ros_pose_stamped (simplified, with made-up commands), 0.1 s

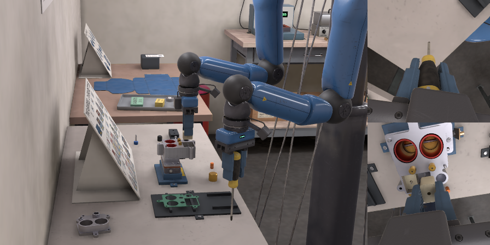R 340 -212 155, -1 -1 -100, -31 -95 1, 21. L 420 216 177, 0 0 -100, -98 -20 0, 29. Base. Camera 1160 1408 746, -42 -86 -30, -90 44 2
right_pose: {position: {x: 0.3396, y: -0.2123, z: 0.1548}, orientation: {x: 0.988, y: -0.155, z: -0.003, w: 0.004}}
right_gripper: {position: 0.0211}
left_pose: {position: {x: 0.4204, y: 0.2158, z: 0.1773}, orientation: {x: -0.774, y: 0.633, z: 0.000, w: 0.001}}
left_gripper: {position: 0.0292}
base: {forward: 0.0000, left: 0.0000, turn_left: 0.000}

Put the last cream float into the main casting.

right_pose: {position: {x: 0.3407, y: -0.2074, z: 0.1535}, orientation: {x: 0.987, y: -0.159, z: 0.001, w: 0.000}}
right_gripper: {position: 0.0182}
left_pose: {position: {x: 0.4203, y: 0.2157, z: 0.1776}, orientation: {x: -0.774, y: 0.633, z: 0.000, w: 0.002}}
left_gripper: {position: 0.0000}
base: {forward: 0.0000, left: 0.0002, turn_left: 0.000}
